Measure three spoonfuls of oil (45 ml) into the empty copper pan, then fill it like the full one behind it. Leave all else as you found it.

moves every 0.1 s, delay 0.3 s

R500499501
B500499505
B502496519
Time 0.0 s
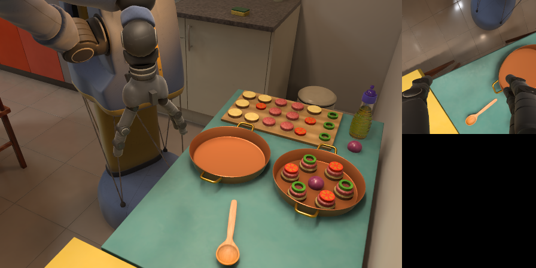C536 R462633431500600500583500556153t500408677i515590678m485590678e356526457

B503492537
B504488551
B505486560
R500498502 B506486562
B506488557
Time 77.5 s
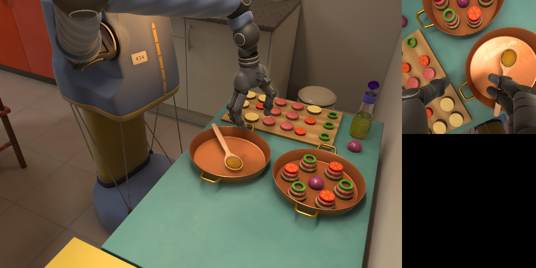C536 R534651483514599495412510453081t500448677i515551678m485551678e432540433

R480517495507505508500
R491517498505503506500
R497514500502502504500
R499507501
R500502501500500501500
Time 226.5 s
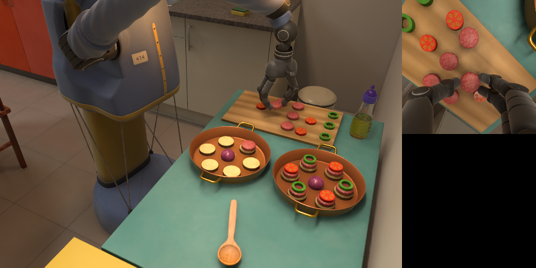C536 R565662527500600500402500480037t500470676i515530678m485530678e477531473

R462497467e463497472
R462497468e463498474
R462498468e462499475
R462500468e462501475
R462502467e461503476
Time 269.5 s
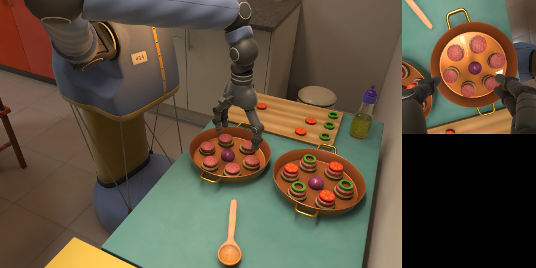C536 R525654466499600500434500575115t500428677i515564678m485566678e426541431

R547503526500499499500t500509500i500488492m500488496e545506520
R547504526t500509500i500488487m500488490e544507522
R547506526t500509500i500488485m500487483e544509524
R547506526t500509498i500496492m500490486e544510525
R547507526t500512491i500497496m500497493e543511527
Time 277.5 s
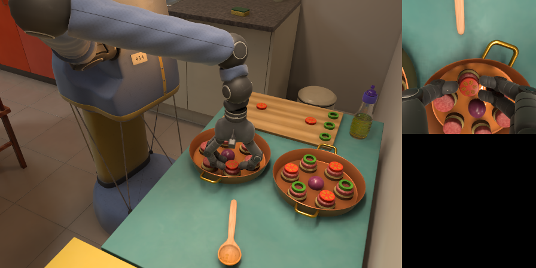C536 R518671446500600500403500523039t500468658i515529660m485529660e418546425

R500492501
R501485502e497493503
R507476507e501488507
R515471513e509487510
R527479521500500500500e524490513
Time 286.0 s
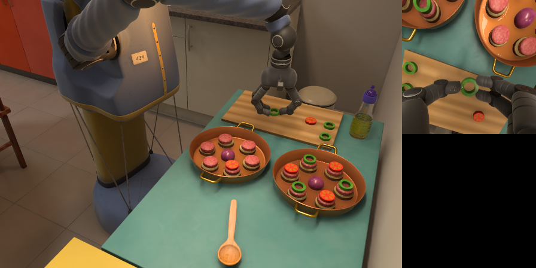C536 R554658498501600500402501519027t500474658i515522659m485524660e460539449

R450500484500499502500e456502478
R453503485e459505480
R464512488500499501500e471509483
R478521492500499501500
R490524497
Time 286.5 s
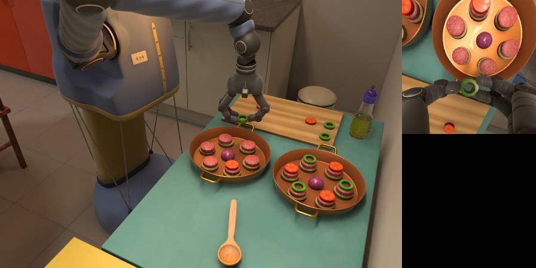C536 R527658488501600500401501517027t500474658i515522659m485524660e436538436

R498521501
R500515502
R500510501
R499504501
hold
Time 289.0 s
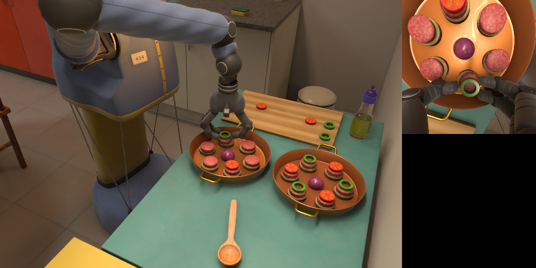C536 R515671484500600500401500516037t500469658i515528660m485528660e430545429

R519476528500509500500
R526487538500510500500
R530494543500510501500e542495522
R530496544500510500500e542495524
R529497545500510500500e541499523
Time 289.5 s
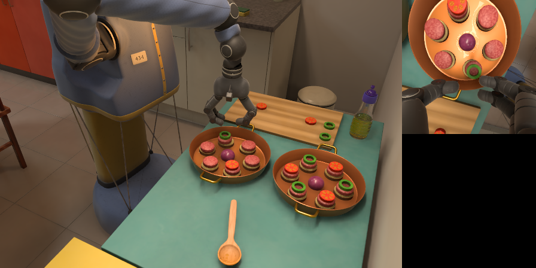C536 R520660490501600500403501524037t500469658i515528660m485528660e433539434

R529499544500510500500e541503523
R530500544500510499500e540505524
R530501544501511499500e539505525
R529502544501511499500
R528505542500510499500
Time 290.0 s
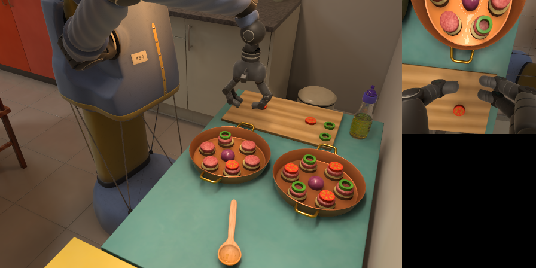C536 R536658514499600500409499543037t500469658i515528660m485528660e457537449

R522511533500509499500
R515518522500508500500
R507518511
R502513504501501499500
R499506501
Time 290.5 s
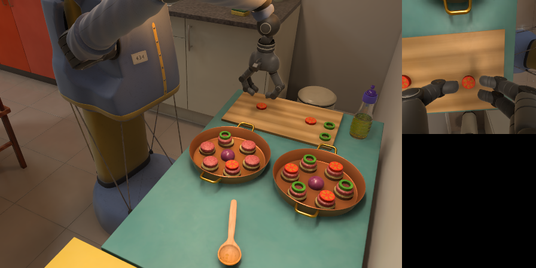C536 R552662536500600500420500559037t500469658i515528660m485528660e477540463

hold
R500499501
hold
hold
R500504501t500497500i500504500m500504500e502501502
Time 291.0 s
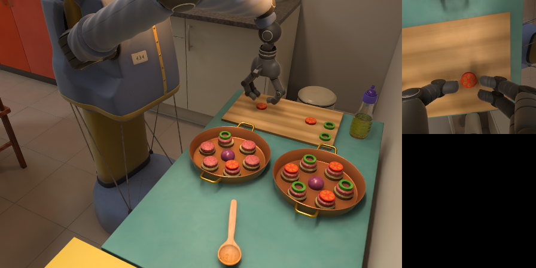C536 R553668538500600501422500562037t500469658i515528660m485528660e482545464

R501510502
R501515502t500497500
R501516502m500502500
R500513502i500501500
R500508502
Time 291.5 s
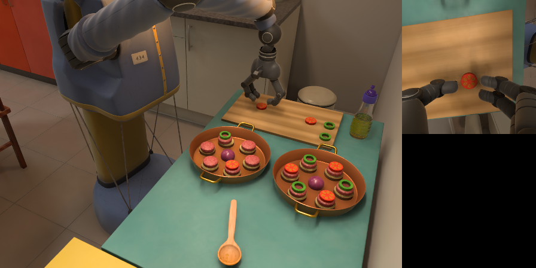C536 R554670538500600501422500562042t500467658i515531660m485531660e483545464

R500503501
hold
hold
Rt500506500i500496500m500496500
Ri500495500m500495500
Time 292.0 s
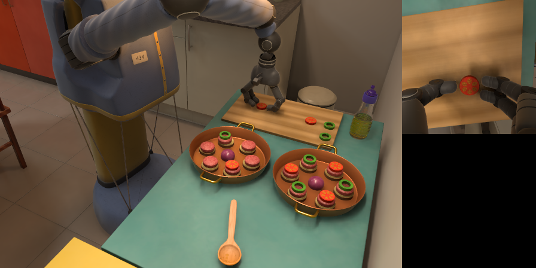C536 R554676539500600501422500562045t500466658i515533660m485533660e485549464

Rt500505500m500495500
Rt500503500i500496500m500495500
Ri500496500m500495500
Rt500498500i500500501m500500501
Rt500500499i500499500m500500499
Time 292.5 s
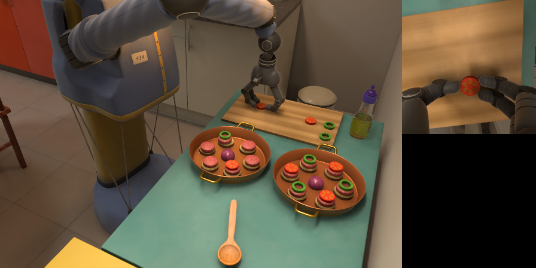C536 R554676538500600501422500562035t500471658i515529660m485528660e485549464

Rt500501499m500500499
Rt500503499i500498499m500498499
hold
hold
R500493502m500498500
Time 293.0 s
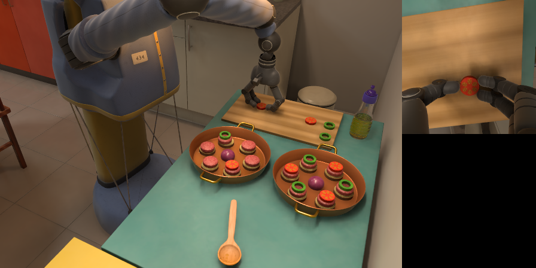C536 R554676538500600501422500562034t500471658i515527660m485526659e485549464

R499484501499501500500
R499471500499503500500
R497461498500506500500t500502500i500498500e484480500
R488463487500511500500e475482489
R478470474500515500500m500498500e467488477
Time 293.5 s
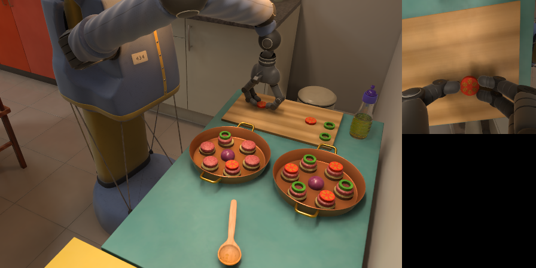C536 R554673538500600500422500563032t500472658i515526659m485526660e484548464

R470482465500516501500t500503499e463496469
R467491461500516501500m500497499e461501466
R466496459500516501500i500498500e460504465
R466496459500517501500e459504467
R466497460499516501500e457502471
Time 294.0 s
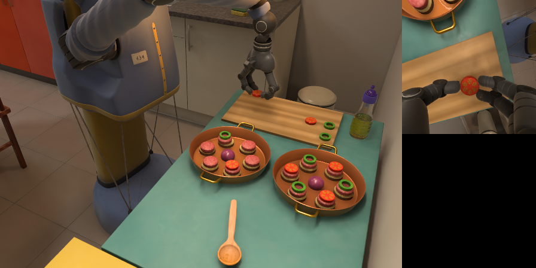C536 R545657528501600500438500578031t500472658i515526660m485525660e469539456

R466498460499516501500i500498499e453490481
R466499460499517501500e451490483
R466500460500517500500e452502478
R466502460500517501500e454510475
R466502459499517501500e455512477
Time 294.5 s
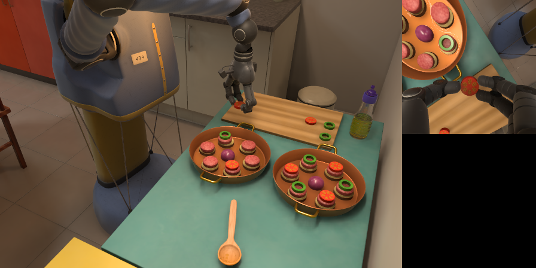C536 R527656505500600501465500594030t500473658i515525660m485525660e444539439

R467503460499517501500e455513479
R469505463499516500500e456514481
R476514471499514501500e470516484
R484522482499511501500e485519486
R493524492499507501500t500502500e498517490
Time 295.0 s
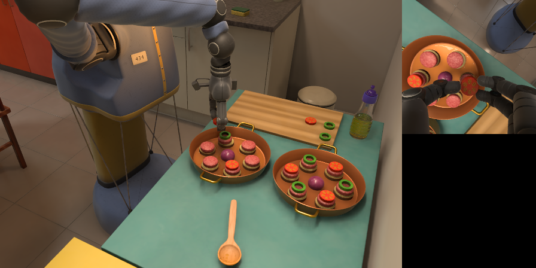C536 R508657482500600501497499600029t500473658i515525660m485524660e417543427

R498521499500504500500i500499500e503513494
R500515502e504510496
R499510502
R500505501499500500500
hold
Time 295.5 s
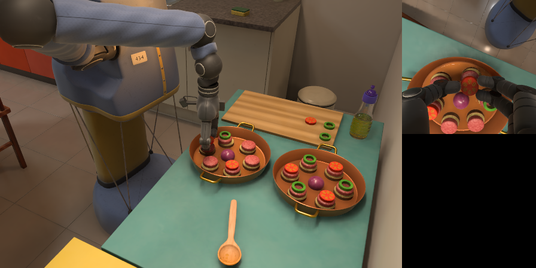C536 R500668472500600501515499599029t500473659i515525660m485524660e410550421

hold
hold
Rt500501500m500499500
Rt500499500i500500501m500499500
Rt500498500i500502500m500502500
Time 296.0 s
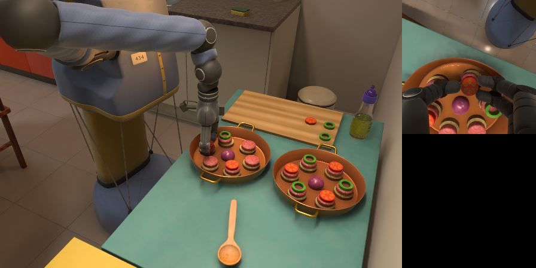C536 R500671472500600500515500599029t500473659i515525660m485524660e411552420

Rt500497500i500503500m500503500
Rt500496500i500505500m500504500
Ri500503500
Ri500502500m500503500
hold
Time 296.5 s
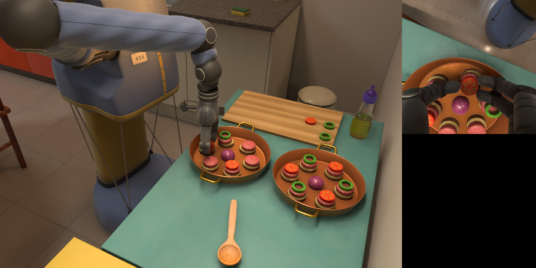C536 R500671472500600500515500599033t500471659i515526660m485526660e411552420

hold
hold
hold
hold
R500493501
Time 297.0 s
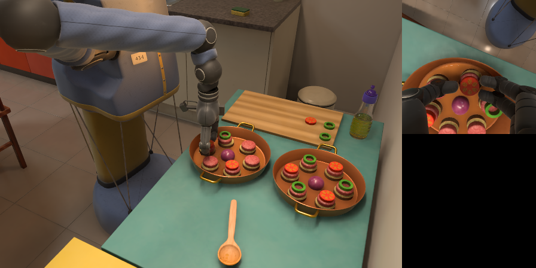C536 R500671472500600500515500599039t500468659i515530660m485530660e411552420

R501485502
R507475505500497500500
R516470508500495500500
R531477514500494500500e525485514
R543487519500494500500e541487517
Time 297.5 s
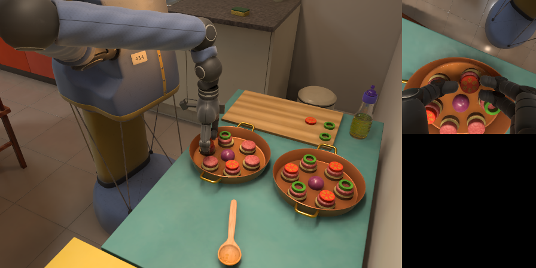C536 R501669472500600500515500599039t500468659i515530660m485530660e410551421

R548493521500494500500e548492518
R548495521500495500500e547496517
R548496522500495499500e546498518
R548496522500495499500e545499520
R548496521500494499500e543500521
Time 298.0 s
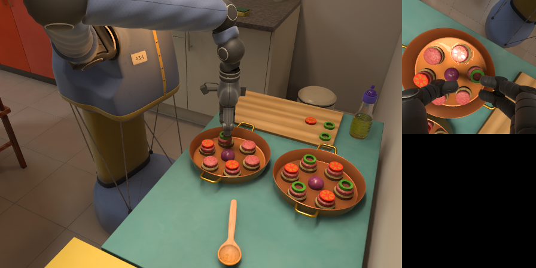C536 R519659480500600500504500600039t500468659i515530660m485530660e427543429

R548497521500494499500e543501523
R548499521500494499500e543502524
R548500522500494499500
R548500522499495499500
R548501521499495499500
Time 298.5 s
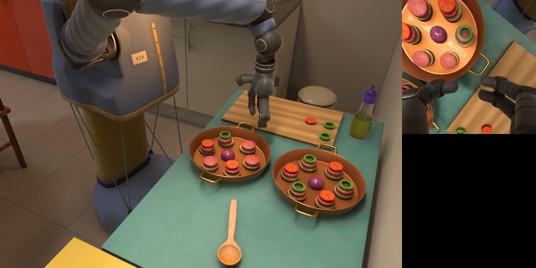C536 R545657491499600501494499600039t500468659i515530660m485530660e452541442

R548502521500494499500e539507531
R548503521500494499500e538507533
R548503521500494499500e538509534
R546504520500494499500e536511533
R536511516499495498500e530514525
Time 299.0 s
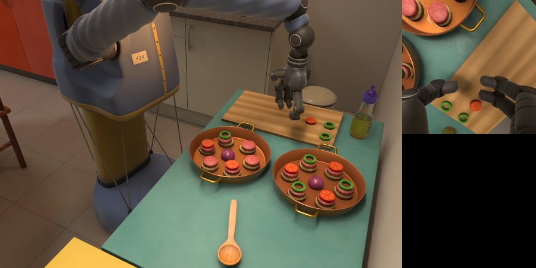C536 R572658502499600501483499599039t500468659i515530660m485530660e476543459

R524517511499496498500e522515515
R511518505500497499500
R502514502
R499506501
hold
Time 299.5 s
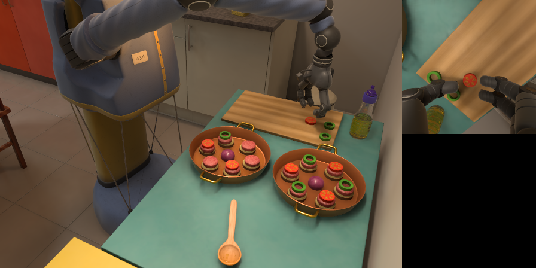C536 R594664511499600500473500596039t500468659i515530660m485530660e493548475

hold
R500499501
hold
hold
R500504502t500498500i500503500m500503500
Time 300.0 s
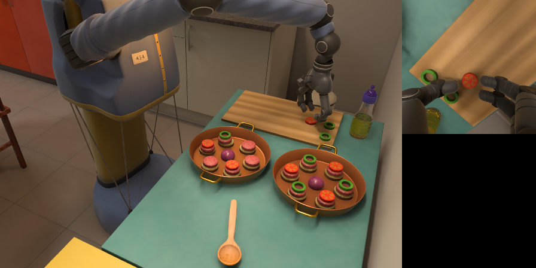C536 R594668512500600500472500596039t500468659i515530660m485530660e494551474

R501510502
R502515502t500498500
R501516502
R500513502
R500508501
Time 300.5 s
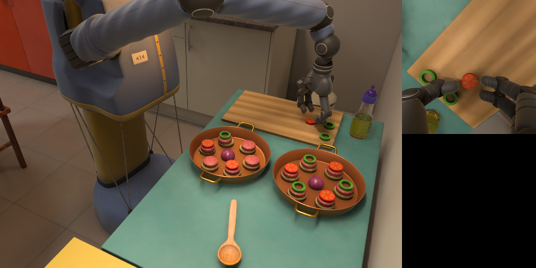C536 R595670512500600500472500596043t500467659i515532660m485532660e495552474

hold
R499500501
hold
hold
Rt500506500i500496500m500496500
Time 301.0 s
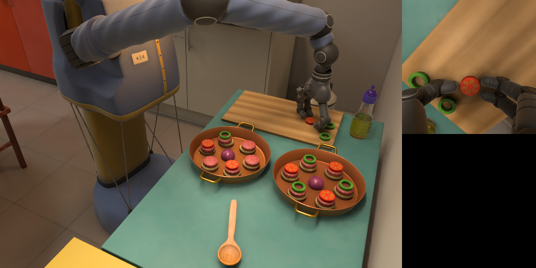C536 R595676512500600500472500596044t500466659i515533660m485533660e497556473

Ri500495500m500495500
Rt500506500
Ri500495500m500496500
Rt500499500i500495500m500496500
Rt500497500i500501500m500500501
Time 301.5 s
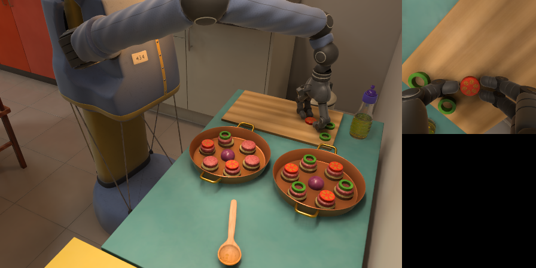C536 R595676512500600500472500596037t500470658i515530660m485530660e497556473

Rt500500499i500500499m500500499
Rt500502499
Ri500498500m500498500
Rt500502500m500498500
hold
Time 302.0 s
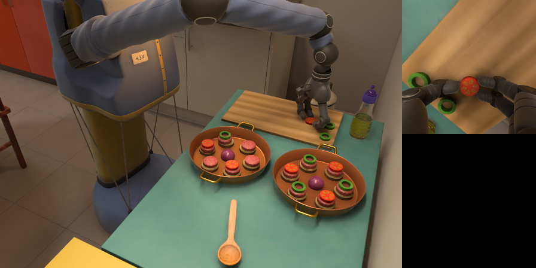C536 R595676512500600500472500596034t500470658i515527660m485527660e497556473

Rt500502500i500498500m500498500
hold
R500498501
R500493501t500502500i500498500
R500485501m500498499
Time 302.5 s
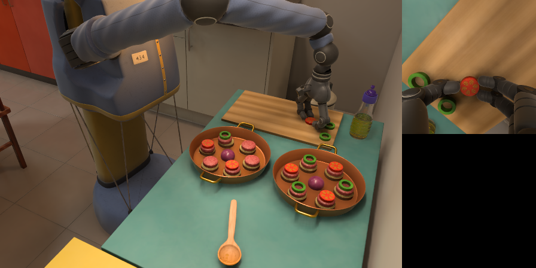C536 R595676512500600500472500596032t500472658i515526660m485526660e497556473

R499472501t500503499i500498499e495485506
R496462500m500497499e490479506
R484461492i500498499e481478495
R471469483e473480482
R462481476m500498500
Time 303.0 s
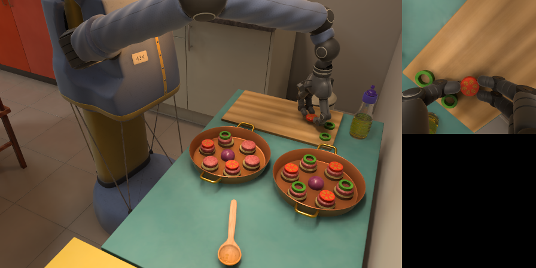C536 R595670512500600500472500596031t500472658i515525660m485526660e495552474

R457491473
R455496473
R455497473e462494469
R455498474
R454499474
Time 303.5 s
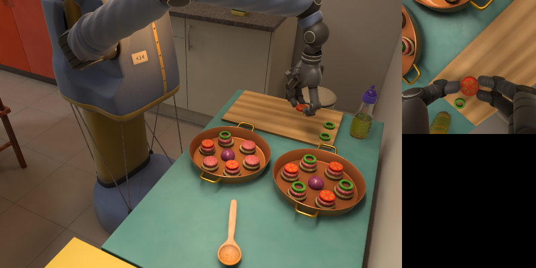C536 R579657502501600500472500596030t500473658i515525659m485525660e478542463

R454501473
R455502473e460500474
R456503473e460500477
R458505475e462503478
R468514482
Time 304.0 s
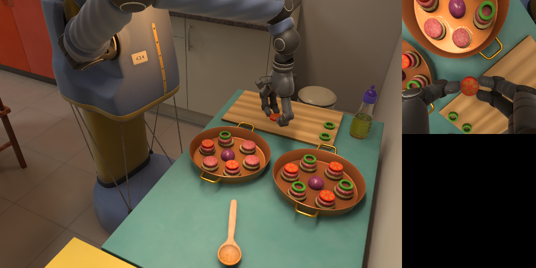C536 R554656486501600500472500596030t500473658i515525659m485525660e455540445

R480523489
R492525496
R498520499
R500515502
R500510502
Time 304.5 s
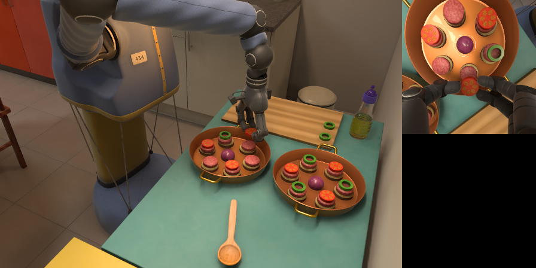C536 R535663474500600501472499596030t500473658i515525659m485525660e439543434

R500505501
Ri500498500
Rm500498499
hold
hold
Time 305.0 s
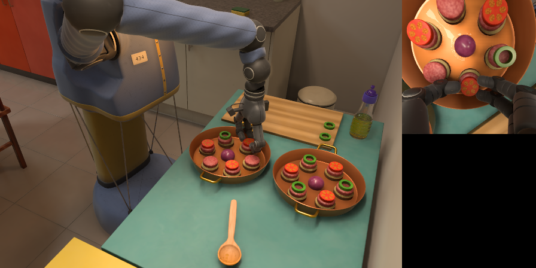C536 R534672474500600501472499596029t500473658i515525659m485525660e440548432

Rt500501500i500499500m500499500
Rt500499500i500501500m500501500
Rt500498500i500503500m500503500
Rt500496500i500504500m500504500
Rt500496500i500504500m500504500
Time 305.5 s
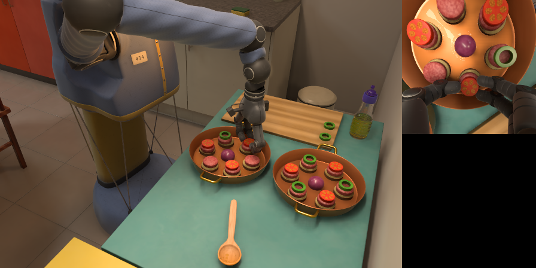C536 R534672474500600501472499596029t500473658i515524660m485525660e440548432

R499499502i500503500
Ri500502500m500502500
hold
Ri500501500
hold
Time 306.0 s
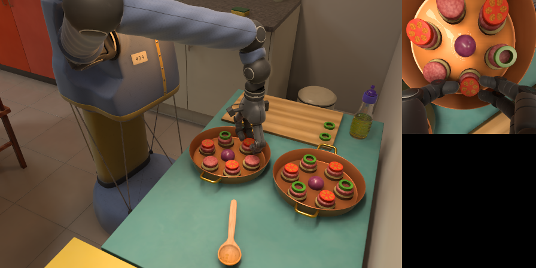C536 R534672474500600501472499596038t500469658i515529660m485529660e440548432

hold
R500499501
hold
hold
R500492501e498495502
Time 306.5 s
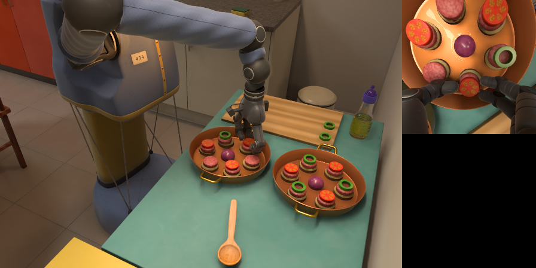C536 R534672474500600501472499596040t500468658i515530660m485530660e440548432

R501484502
R508475505
R518470508
R533478514
R544491519e540497523
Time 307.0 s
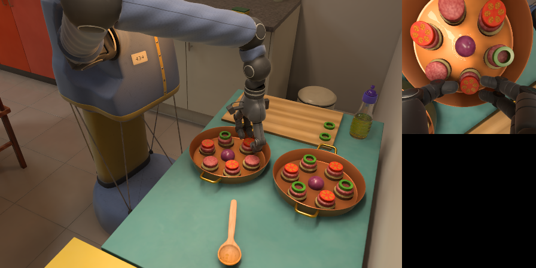C536 R534669474500600501472499596040t500468658i515530660m485530660e440545433

R550499521
R550499521
R549498521
R549498521e542506529
R549499522e541506531
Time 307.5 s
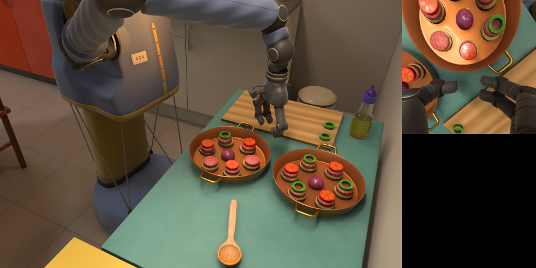C536 R553660481499600501472499596040t500468658i515530660m485530660e455542444

R549499521e541508532
R549499521e540511533
R549499521e540513536
R549499521e539514539
R548500520e538515540
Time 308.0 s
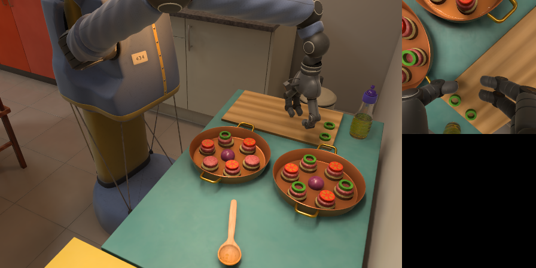C536 R580660492499600501472499596040t500468658i515530660m485530660e479544461

R538508516
R526516512
R513517506
R504514502
R499506500
